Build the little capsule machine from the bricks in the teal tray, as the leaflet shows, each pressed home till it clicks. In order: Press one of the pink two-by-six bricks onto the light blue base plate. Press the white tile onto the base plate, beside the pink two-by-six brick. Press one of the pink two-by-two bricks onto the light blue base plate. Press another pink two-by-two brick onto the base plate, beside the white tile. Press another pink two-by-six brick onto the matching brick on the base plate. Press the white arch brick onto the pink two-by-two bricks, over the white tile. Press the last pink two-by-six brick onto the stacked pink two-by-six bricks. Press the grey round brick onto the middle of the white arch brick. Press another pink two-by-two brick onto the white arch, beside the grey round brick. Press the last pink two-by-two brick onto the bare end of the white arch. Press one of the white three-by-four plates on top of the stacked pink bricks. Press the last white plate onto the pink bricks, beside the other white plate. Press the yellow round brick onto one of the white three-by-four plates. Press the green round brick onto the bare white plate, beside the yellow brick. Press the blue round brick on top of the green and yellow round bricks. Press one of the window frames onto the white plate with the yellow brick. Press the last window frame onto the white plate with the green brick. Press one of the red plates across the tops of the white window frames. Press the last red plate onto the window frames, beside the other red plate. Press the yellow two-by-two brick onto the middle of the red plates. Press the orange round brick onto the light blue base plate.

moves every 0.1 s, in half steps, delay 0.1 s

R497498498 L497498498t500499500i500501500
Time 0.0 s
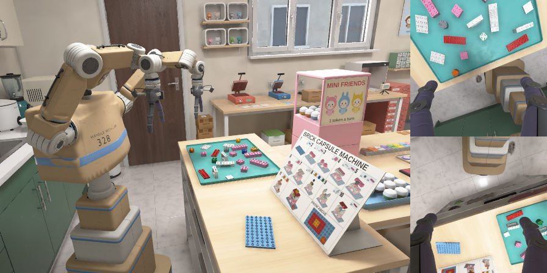C519 R448574509500600500516500599126t500426646i500574647e400509475 L488587601500600500483500401126t500575646i500426647e434518617

L497500498t500488500i500512500
L497506498
L497506498t500489500i500511500
Lt500493500i500511500
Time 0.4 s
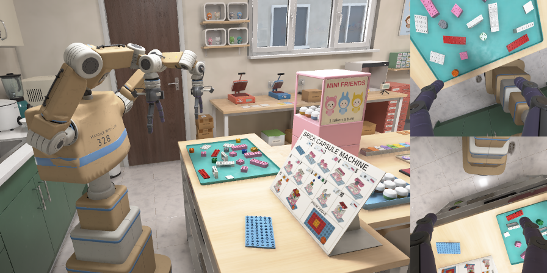C519 R448574509500600500516500599126t500426646i500574647e400509476 L488588600500600500483500401109t500563646i500437647e435518618

L496498499t500494500i500511500
Lt500495500i500511500
Lt500494500i500511500
Lt500493500i500511500
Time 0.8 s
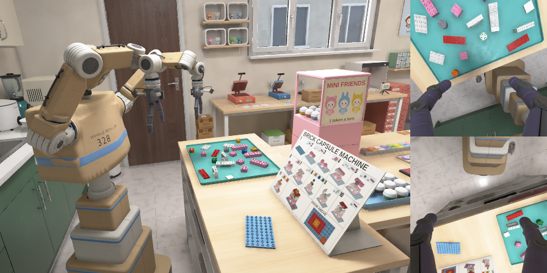C519 R448574509500600500516500599126t500426646i500574647e400509476 L488589601500600500483500401089t500556646i500450647e435519618

Lt500492500i500511500
L492496497t500492500i500512500
Lt500492500i500512500
Lt500492500i500512500
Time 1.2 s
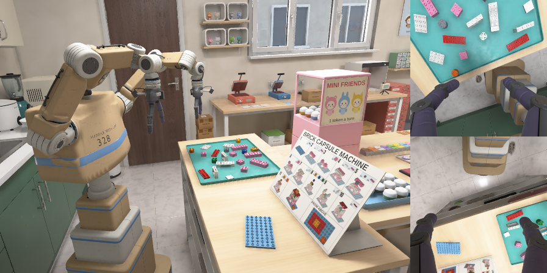C519 R448574509500600500516500599126t500426646i500574647e400509476 L487588600500600500483500401066t500546647i500463647e435519619

L497496498t500493500i500512500
Lt500489500i500513500
L497498498t500488500i500507500
R497494498 Lt500487499i500506499
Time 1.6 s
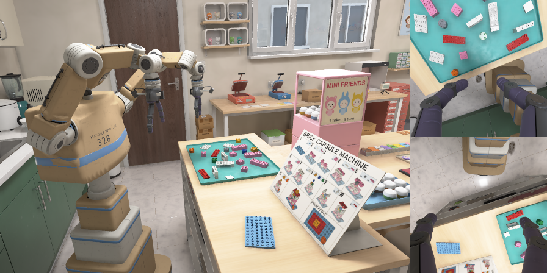C519 R448574509500600500516500599126t500426646i500574647e400509476 L487588600500600500483500401037t500532647i500479647e434518619

R496488499e510496502 Lt500487499i500504499e503492499
R496480499e515490503 Lt500497499i500506498e505488506
R497474498e513484502 L497500498t500491497i500518494e509486511
R497470498e511480505 Lt500499500i500501500e511486512
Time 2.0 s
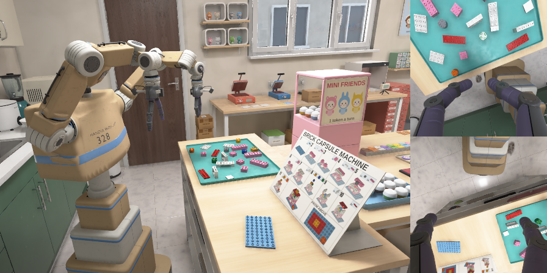C519 R448571509500600500516500599126t500426646i500574647e401507476 L487588600500600500484500401022t500523645i500484646e435517620

R497464498e510474507 Lt500490497i500510496e511484512
R497460498e510470507 Lt500501502i500492503e512482514
R497460498e507468505 Lt500499500i500501500e514482512
R497460498e504466505 Lt500502502i500492503e512482511
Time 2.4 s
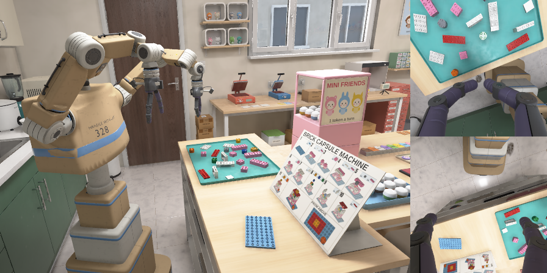C519 R448562509500600500516500599126t500426646i500574647e403499476 L487589600500600500484500401013t500518645i500488645e437511624

R495462497e501466506 L497496498e511482508
R495466497e502470504 Le510484507
R497470498e502474504 Le509488504
R497476498e501480506 Le508490503
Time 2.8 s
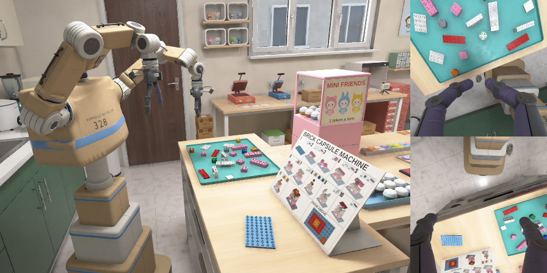C519 R448556509500600500516500599126t500426646i500574647e403493477 L487589600500600500483500401018t500518646i500484646e438508626

R496484499e502488504 L496496499
R497492498
hold
hold
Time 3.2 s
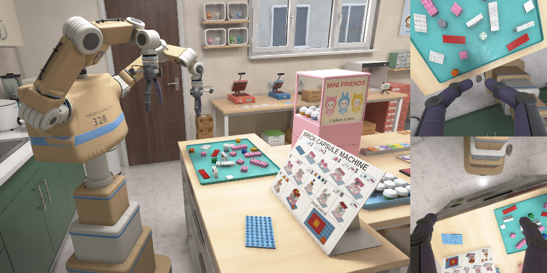C519 R448553509500600500516500599126t500426646i500574647e403490477 L487589600500600500483500401018t500518646i500483646e439506627

hold
B500500499
B502500492
B506500481
R498498496 B509500470
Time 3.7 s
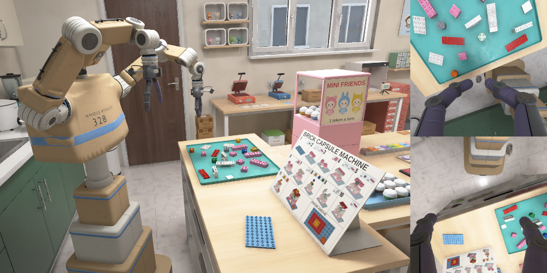C519 R448553508500600500518500598126t500426646i500574647e403490477 L488588598500600500482500402018t500518646i500483646e440506626

B512500459
B516500448
B518500441
B520500433
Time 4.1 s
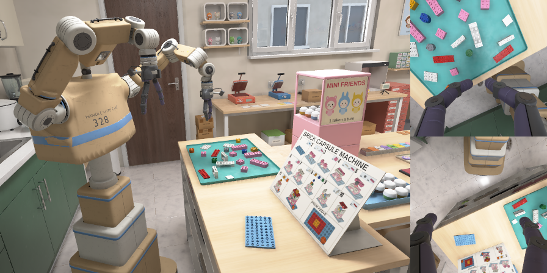C519 R450553495500600500531500595126t500426646i500574647e400490472 L502589580500600500468500405018t500518646i500483646e456506615

B521500428
B522500424
B523500424
B524500422
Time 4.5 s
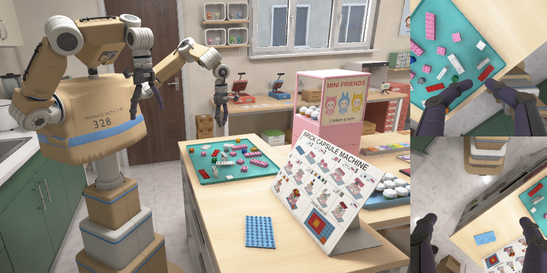C519 R448553476500600500551500586126t500426646i500574647e394490464 L517589547500600500448500414018t500518646i500483646e479506592

R496500499 L498496499 B522500425
B520500430
B519500437
B517500444
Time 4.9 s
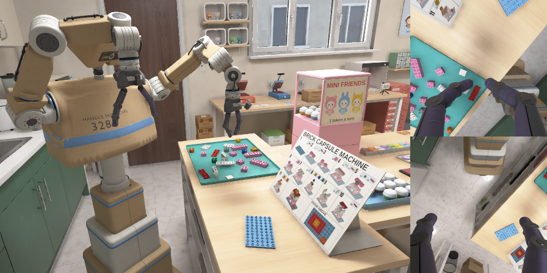C519 R442553458500600500569500572126t500426646i500574647e386490457 L525588511499600500431500428018t500518646i500483646e498506563

B514500452
B511500463
B508500475
B504500486
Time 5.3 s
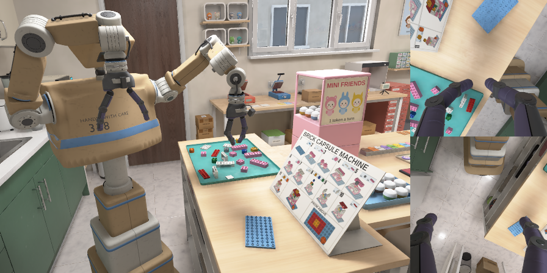C519 R436553447500600500578500563126t500426646i500574647e381490454 L526588489500600500422500438018t500518646i500483646e507506543

hold
hold
hold
hold
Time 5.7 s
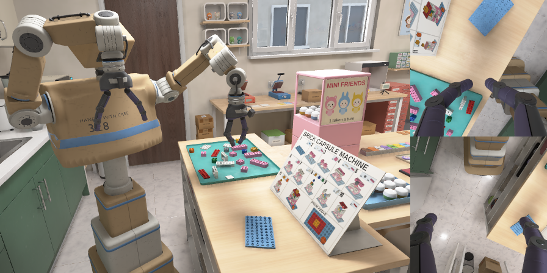C519 R435553447500600500579500561126t500426646i500574647e380490454 L525588487500600500421500439018t500518646i500483646e508506539

hold
hold
hold
L500512514
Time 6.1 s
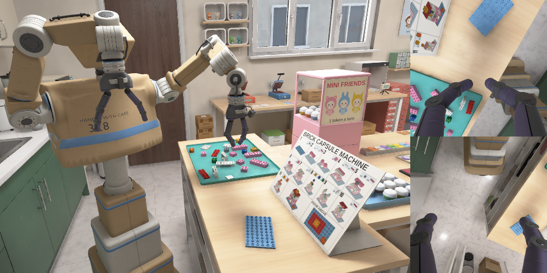C519 R435553446500600500579500561126t500426646i500574647e380490454 L526588487500600500421500439018t500518646i500483646e508506539

L504532529500496500500
L510558548500490500500e540542537
L513578565500484500500e549558551
L517590577500480500500e547564562
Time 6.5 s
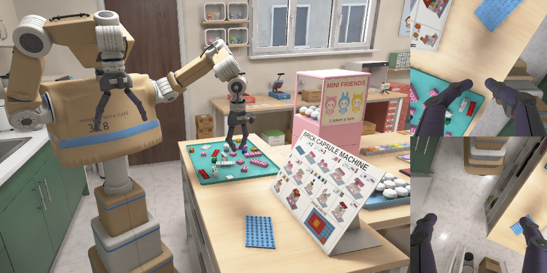C519 R435553446500600500579500562126t500426646i500574647e380490454 L528598495500600500424500435018t500518646i500483646e513511544

L516594582500478500500e542572566
L516594586500476500500e536576571
L516586586499474497500e525572573
L515578594499472497500e514570578
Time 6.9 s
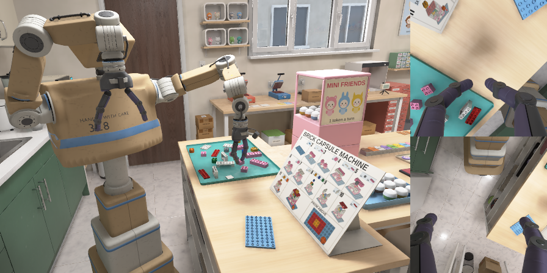C519 R435553446500600500579500561126t500426646i500574647e380490453 L532622515499600500439499421018t500518646i500483646e523530564

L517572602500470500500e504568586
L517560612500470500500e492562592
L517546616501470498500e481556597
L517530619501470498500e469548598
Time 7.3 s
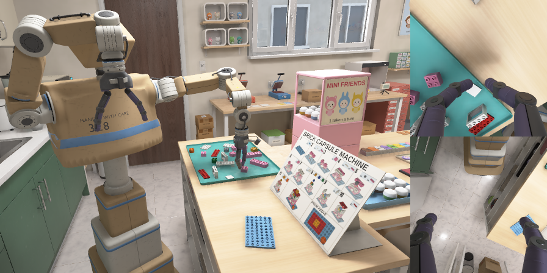C519 R435553447500600500579500561126t500426646i500574647e380490453 L537636539499600500458499409018t500518646i500483646e521544585

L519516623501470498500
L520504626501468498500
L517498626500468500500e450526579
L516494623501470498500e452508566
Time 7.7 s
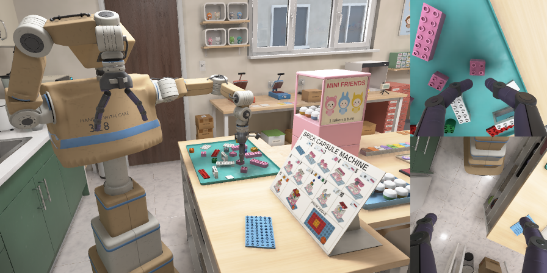C519 R435553447500600500579500561126t500426646i500574647e380490453 L541639563500600499478499402018t500518646i500483646e513551602

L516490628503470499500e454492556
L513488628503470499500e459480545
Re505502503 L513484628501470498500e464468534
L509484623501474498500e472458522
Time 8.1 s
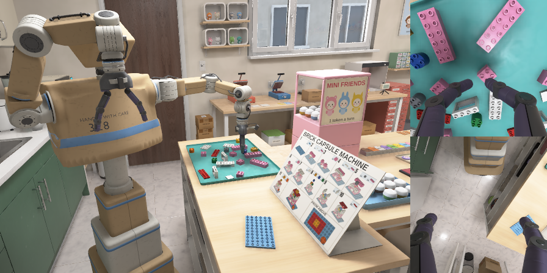C519 R435553446500600500579500561126t500426646i500574647e380490453 L544637591499600499501499400018t500518646i500483646e502550615

L504482627503474499500e481458513
L501480628501474498500e483466510
L498480625501476498500e488476506
L493482612501482498500e498482499
